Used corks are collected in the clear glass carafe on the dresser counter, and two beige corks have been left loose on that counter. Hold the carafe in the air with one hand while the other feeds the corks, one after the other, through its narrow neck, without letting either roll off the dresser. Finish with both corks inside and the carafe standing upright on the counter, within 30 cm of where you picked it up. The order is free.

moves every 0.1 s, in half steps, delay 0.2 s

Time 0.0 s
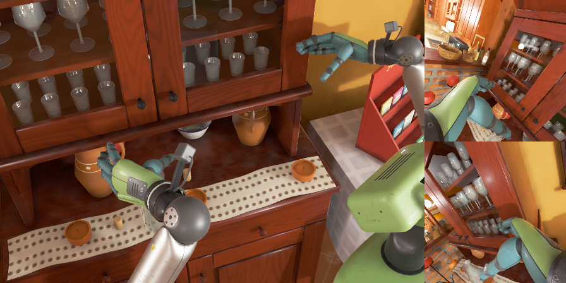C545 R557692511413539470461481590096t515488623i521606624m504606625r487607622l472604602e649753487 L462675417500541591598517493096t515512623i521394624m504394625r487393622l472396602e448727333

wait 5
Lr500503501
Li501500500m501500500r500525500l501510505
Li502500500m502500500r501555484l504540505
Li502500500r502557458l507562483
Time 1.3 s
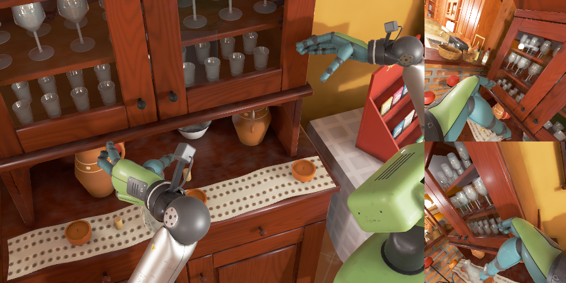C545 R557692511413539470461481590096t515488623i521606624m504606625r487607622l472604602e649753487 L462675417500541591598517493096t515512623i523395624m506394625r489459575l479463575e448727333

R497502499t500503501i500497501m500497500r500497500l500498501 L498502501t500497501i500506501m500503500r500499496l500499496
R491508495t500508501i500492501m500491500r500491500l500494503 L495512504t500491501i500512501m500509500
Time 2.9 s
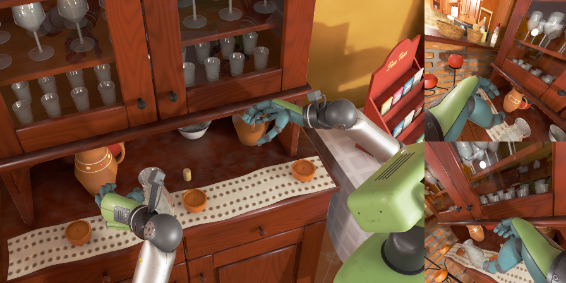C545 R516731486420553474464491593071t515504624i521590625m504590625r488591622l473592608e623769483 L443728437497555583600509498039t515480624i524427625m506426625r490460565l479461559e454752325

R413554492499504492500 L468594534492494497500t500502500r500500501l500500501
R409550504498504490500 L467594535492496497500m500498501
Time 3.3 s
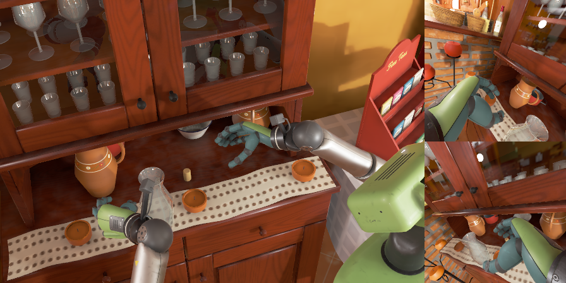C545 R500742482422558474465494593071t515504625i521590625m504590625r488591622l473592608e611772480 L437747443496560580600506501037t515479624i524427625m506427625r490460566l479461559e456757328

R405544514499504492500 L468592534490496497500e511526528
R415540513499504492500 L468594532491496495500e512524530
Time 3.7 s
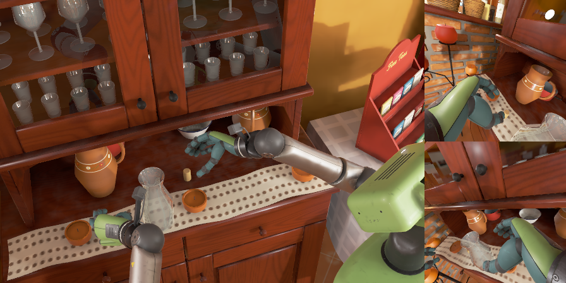C545 R476754485427564475466499594071t515504625i521590625m504590625r488591622l473592608e591770475 L428770452496566575600503503039t515480624i524426625m506426625r490460566l479461560e460765335

R468514506499502498500 L477566524493496499500
L483548516
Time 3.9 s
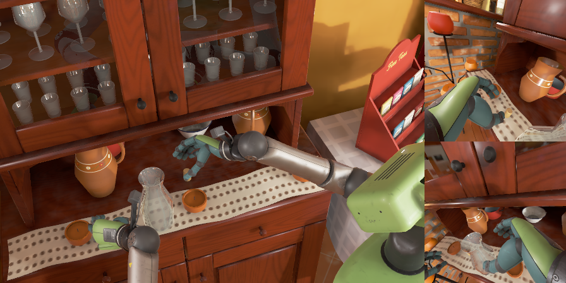C545 R471757486428565475467499594071t515504625i521590625m504590625r488591622l473592608e588770474 L426778455496567574600501505039t515480624i524426625m506426625r490460566l479461560e461767337

R496502501 L489530511497498499500
L495514504
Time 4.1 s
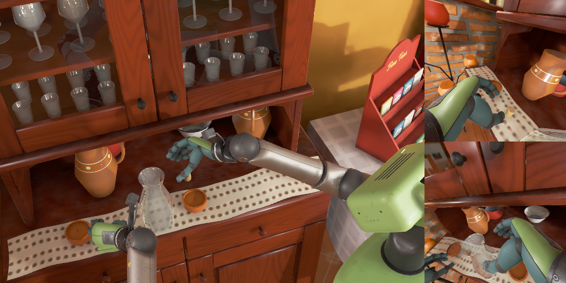C545 R467759486428565476468500595071t515504625i521590625m504590625r488591622l473592608e585769473 L423785457496569572600500506039t515480624i524426625m506426625r490460566l479461560e462769340

hold
hold
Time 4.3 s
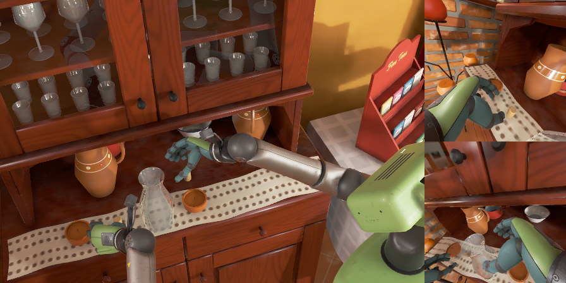C545 R467759486428566476468500595071t515504625i521590625m504590625r488591622l473592608e585769473 L422789459495570571600500507039t515480624i524426625m506426625r490460566l479461560e463770342

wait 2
R495506498 L500506506
R485514495 L501516514
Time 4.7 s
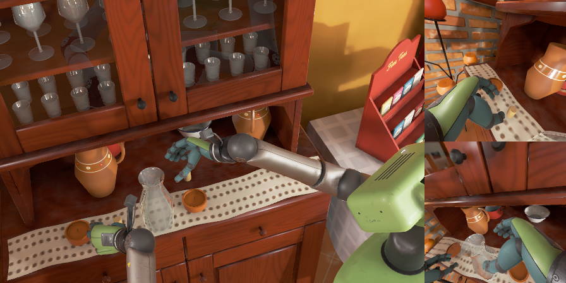C545 R466759486428565476468500595071t515504625i521590625m504590625r488591622l473592608e585769473 L422789459495570571600500507039t515480624i524426625m506426625r490460566l479461560e463770342

R473526491 L502528527
R462536487 L504536537
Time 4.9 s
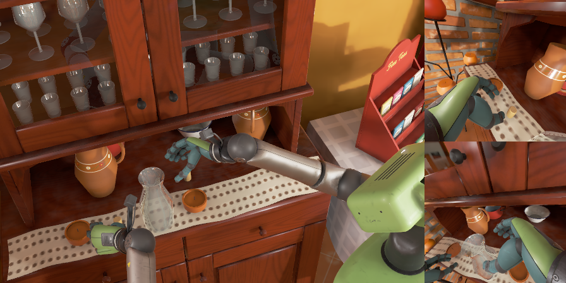C545 R466759486428565476468500595071t515504625i521590625m504590625r488591622l473592608e585769472 L422790459495570571600500507039t515480624i524426625m506426625r490460566l479461560e463770343

R457540485e473500481 L504542542
R455542484 L504546543
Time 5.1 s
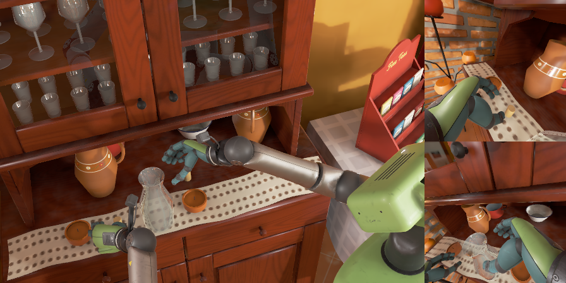C545 R462763485428566476468500595071t515504625i521590625m504590625r488591622l473592608e582770470 L422794463495570571600500507039t515480624i524426625m506426625r490460566l479461560e465773348

R460536486 L502540538
R470528488 L500528528e507502527
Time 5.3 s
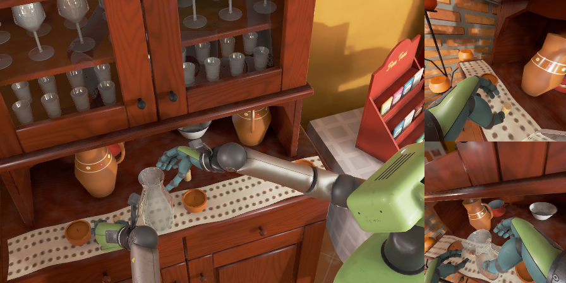C545 R459766484428566476468500595071t515504625i521590625m504590625r488591622l473592608e580770469 L422797466495570571600500507039t515480624i524426625m506426625r490460566l479461560e466773350

R483518494 L500516517
R490510496 L500510511
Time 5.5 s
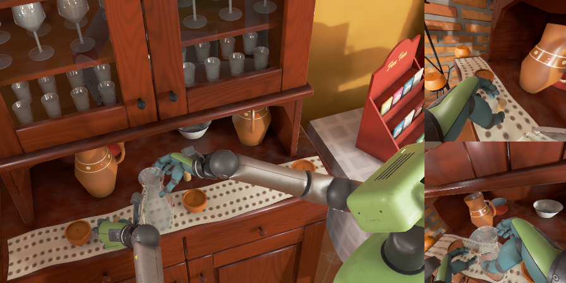C545 R453771482428565476468500595071t515504625i521590625m504590625r488591622l473592608e576770465 L422802472495570571600500507039t515480624i524426625m506426625r490460566l479461560e468775356

R496504500 L500506504
hold
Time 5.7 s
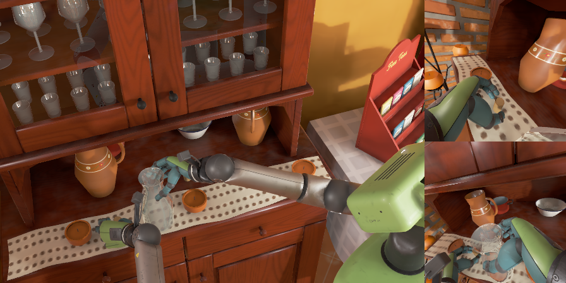C545 R452773481428565476468500595071t515504625i521590625m504590625r488591622l473592608e576770465 L422804473495570571600500507039t515480624i524426625m506426625r490460566l479461560e468775356

R500500500
Rt500502500i500497500m500497500r500497500l500495501 Lt500498500i500502500m500503500
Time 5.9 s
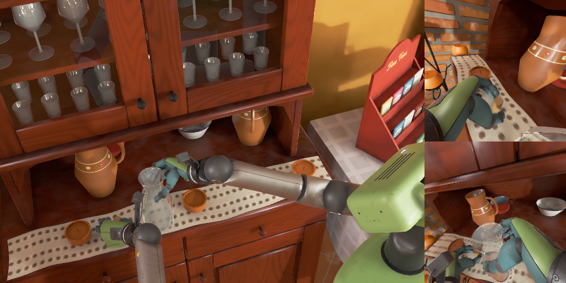C545 R451773481428565476468500595071t515504625i521590625m504590625r488591622l473592608e575770464 L422804474495570571600500507039t515480624i524426625m506426625r490460566l479461560e468775357

Rt500508500i500491500m500492500r500492500l500490501 Lt500492500i500508500m500509500
Rt500511500i500488500m500488500r500488500l500487501 Lt500489500i500511500m500512500
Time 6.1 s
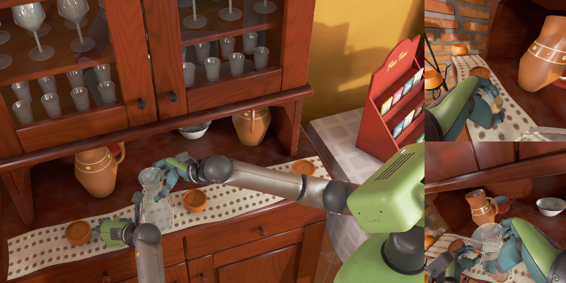C545 R451773481428565476468500595071t515504625i521590625m504589625r488590622l473592608e575770464 L422804474495570571600500507039t515480624i524426625m506426625r490460566l479461560e468775357

Rt500511500i500488500m500488500r500488500l500489500 Lt500489500i500511500m500512499
Rt500497500i500488500m500495500r500488500l500489500 Lt500491500i500505500m500506499
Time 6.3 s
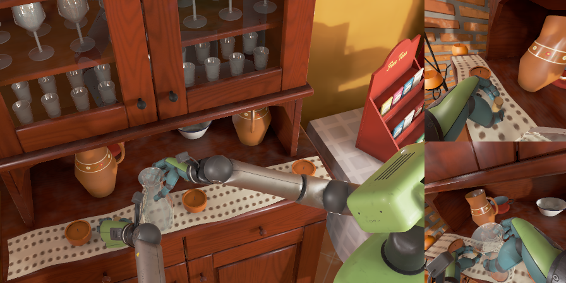C545 R451773481428565476468500595060t515509625i521584625m504584625r488585622l473584609e575770464 L422804474495570571600500507028t515475624i524431625m506432626r490460566l479461560e468775357

Rt501506500i500498500m500498499r500499500l500499500 Lt500501500i499500500m500501499
Rt502527496i500494498m500495498r500498499 Lt500495498i499501499m500503498r500500499l500500499
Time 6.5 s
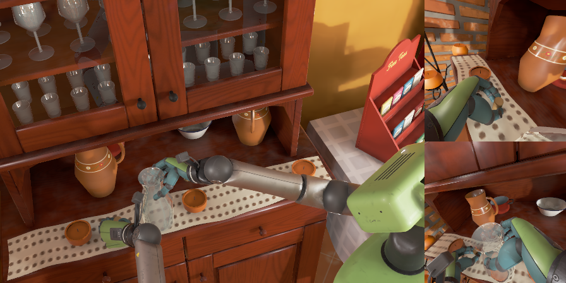C545 R451773481428565476468500595053t515510625i521576625m504580626r488578622l473576609e575770464 L422804474495570571600500507019t515472625i524437626m506438626r490460566l479461560e468775357

Rt503544489i499487497m500492498r500496499 Lt501490497i499504499m500506498r500500497l501500497
Rt503544486i499481495m500488497 Lt501487496i500506498m500507497
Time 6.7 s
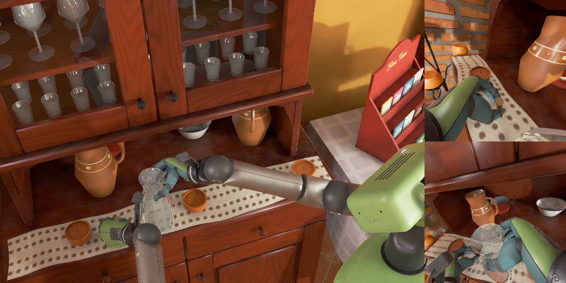C545 R451773481428565476468500595053t515509625i521575625m504579625r487577622l473575610e575770464 L422804474495570571600500507020t515472625i524436626m506437626r490460566l479461560e468775357

Rt502545485i499476494m500483496l500499500 Lr500500497l501500497
Rm501482496l500496500 Lt500488496i499506498m499508497r500500497
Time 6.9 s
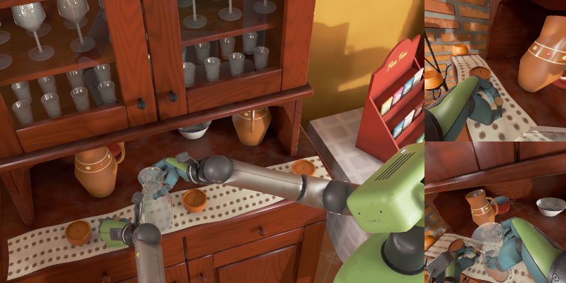C545 R451773481428565476468500595050t516514624i521576625m504581625r487578622l473577610e575770464 L422804474495570571600500507018t516471624i524437625m507438625r490460564l479461558e468775357

Lr500500497l501500498
Lt500487497i499505499r500500497l500500498
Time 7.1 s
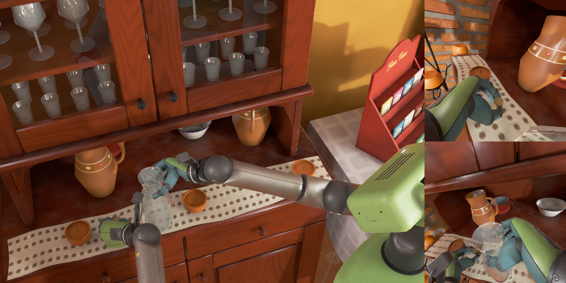C545 R451773481428565476468500595049t516514625i521576625m504581625r487578622l473576610e575770464 L422804474495570571600500507018t516471624i524438625m507438625r490460562l479461556e468775357

L500498500
R501494502 L503492501m500507498r500499497l500500498
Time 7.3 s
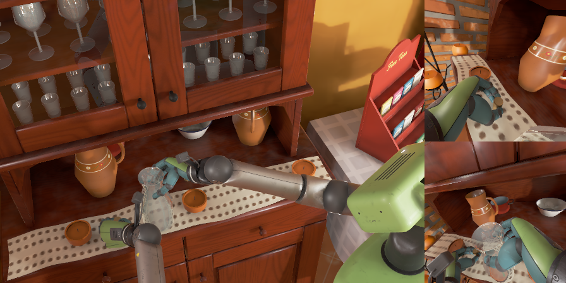C545 R451773481428565476468500595049t516514625i521575625m504580625r487578622l473573610e575770464 L422804474495570571600500507017t515471624i523438625m506438625r490460561l479461555e468775357

R503486501 L503482501500502500500
R509472501500502500500 L512464502500506500500r500499498l500499498
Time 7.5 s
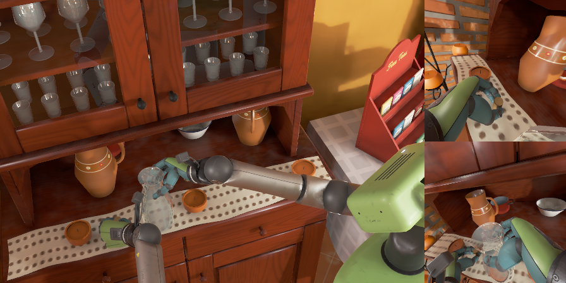C545 R451773481428566476468500595049t516514625i521575625m504580625r487578622l473573610e575770464 L422804474495570571600500507017t515470624i524438625m506438625r490460559l479461554e468775357

R519460503500504500500 L522446502498512501500
R535450507499508498500 L535428506498516501500
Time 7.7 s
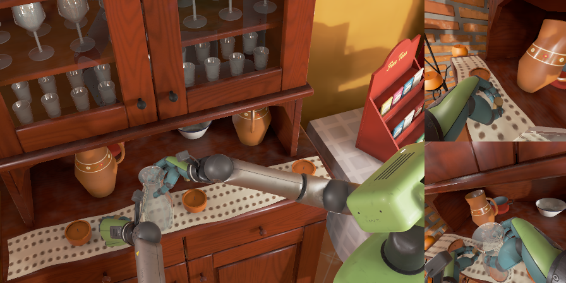C545 R452772481429566476468500595049t516514625i521575625m504580626r487578622l473573610e575770465 L423802474496570571600500506017t515470624i524438625m506438626r490459558l479461553e468774357

R549446510499512498500t502545484i500473492m500480495r501494499l500496500 L542418507498520501500r500499499l500499499e477468490
R563452512500516500500e529500523 L548414507498524501500e475464491
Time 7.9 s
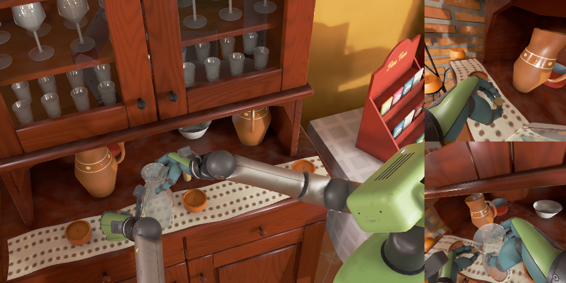C545 R456766482428566478472500596047t515516624i520575625m505579626r487576622l473573610e576769466 L427793474500570571600500499017t515470624i524438625m506438626r490459557l478460552e466772355

R572460514500518500500e538504524 L552412507498526501500e476464494
R579470516501518497500 L558412509498528501500r499498499l500499500e479464502
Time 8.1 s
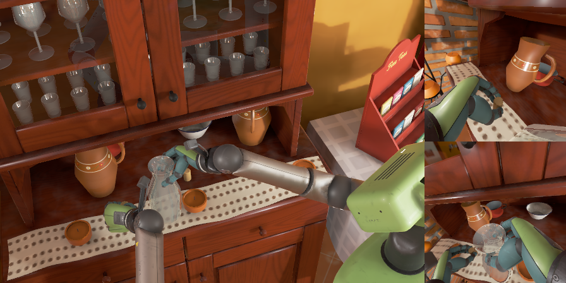C545 R460762483428566481475500597046t515515624i520574625m505579626r487576622l473570610e577769467 L431786475505571570600501493017t515470624i524438625m506438626r490459557l478459551e464770355

R582480517501518497500 L558416511498528501500e481466507
R584490516499518498500e553508524 L562422514498526501500e487468516
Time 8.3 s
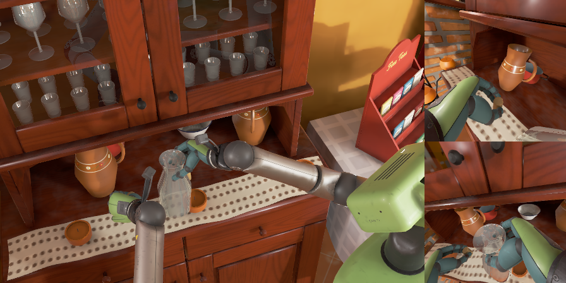C545 R471757485427567488484500599046t514515625i520574625m505578626r487576622l473569610e584770471 L439774476513572569598501480017t515470624i524438625m506438626r490458556l478459551e460764355

R585498518499518498500e555506523 L568426518498526501500
R575502515499516496500e547510516 L573430520498526501500
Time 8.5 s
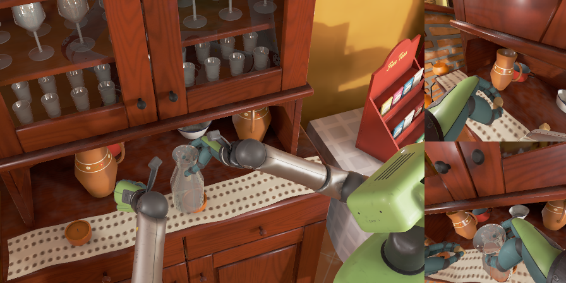C545 R480756487426567493491500600046t514515625i520574625m505578626r487576622l473569610e589771473 L446765477519572566596502471017t515470624i524438625m506438626r490457556l478458551e459760356

R562502514499514498500 L576430523497528499500
R542500509499508498500 L576434523497528499500
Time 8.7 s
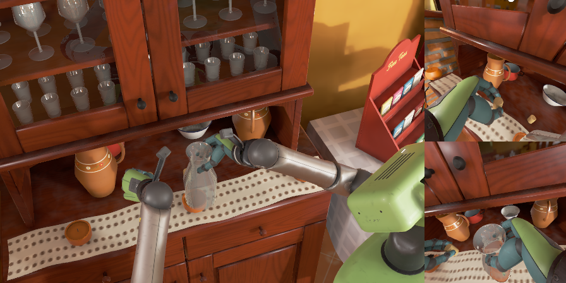C545 R488756489427568498498501600046t514515625i520574625m505578626r487576622l473569610e595772475 L454758479525573564592502462017t515470624i524438625m506438626r490457556l478458551e458757359

R528500506499506498500 L579436525498526501500
R514498503 L579440525498526501500
